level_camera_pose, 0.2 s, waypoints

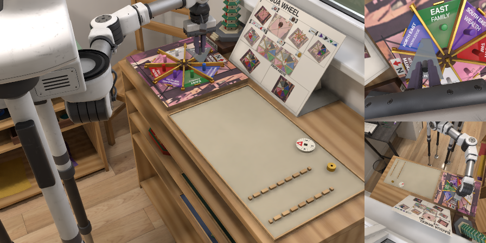R 31 841 1400, -1 100 -1, -94 -1 -34, 13. Base. Camera 939, -3 65 76, 100 4 0
R508710600499600499406499466013 B500500500

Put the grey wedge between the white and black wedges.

R504711612499600499400499499000
